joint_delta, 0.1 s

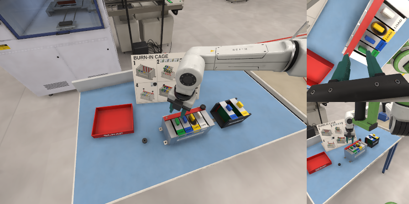R joints 54 87 -107 106 -97 74 102, 746 -10 195, 0 0 -100, -75 -66 0, 40. Torso joints 618. Base. Camera 512 173 649, 56 -17 -81, -29 -96 0

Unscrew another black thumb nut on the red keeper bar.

R556498503479503503673500 B500500500
